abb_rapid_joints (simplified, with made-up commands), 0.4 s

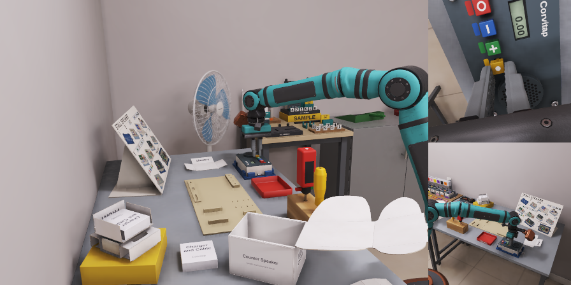R joints 58 17 86 0 77 36, 463 -651 72, 0 0 -100, 100 -7 0, 13. Camera 998 720 515, -24 -94 -26, -96 26 -4
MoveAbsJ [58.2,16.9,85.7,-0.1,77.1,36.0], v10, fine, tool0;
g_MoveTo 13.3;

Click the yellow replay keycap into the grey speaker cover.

MoveAbsJ [58.2,17.1,86.8,-0.2,75.8,36.0], v20, fine, tool0;
g_MoveTo 0.3;
